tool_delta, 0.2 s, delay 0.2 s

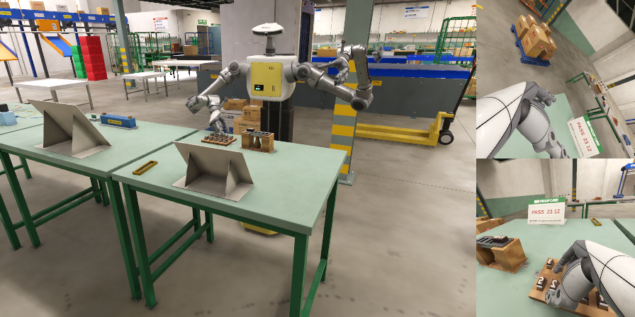R -80 494 1558, 56 77 -29, -46 0 -89, 23, tips 14 23 134, 16 78 135, 7 47 81, -11 44 72. L 427 153 1401, -88 21 -42, -47 -42 77, 104, tips 9 10 133, 25 -112 135, 6 -113 135, -11 -113 131. Base. Camera 540, -1 39 92, 100 2 0

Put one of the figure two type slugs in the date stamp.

R490500512500500500493t501505500i500494500m499500500r500500499 L500500500 B500500500
